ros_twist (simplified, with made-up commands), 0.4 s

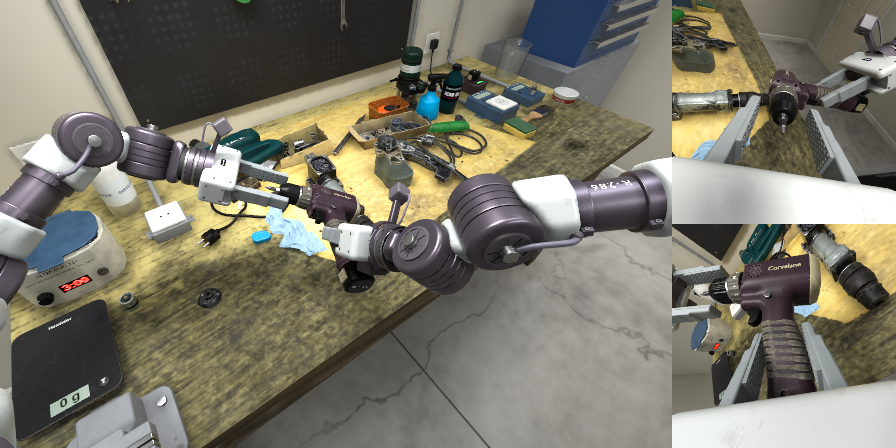R 513 76 1073, 57 59 -57, 41 -81 -42, 45. L 561 185 1117, 23 -89 -40, -96 -27 6, 60. Camera 137 16 1508, 67 12 -73, 17 -98 0

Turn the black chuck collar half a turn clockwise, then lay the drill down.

right_twist: {linear: {x: -0.001, y: 0.001, z: 0.000}, angular: {x: 0.00, y: 0.00, z: 0.00}}
right_gripper: {position: 0.035}
left_twist: {linear: {x: 0.002, y: -0.012, z: -0.005}, angular: {x: 0.00, y: 0.00, z: 0.00}}
left_gripper: {position: 0.060}
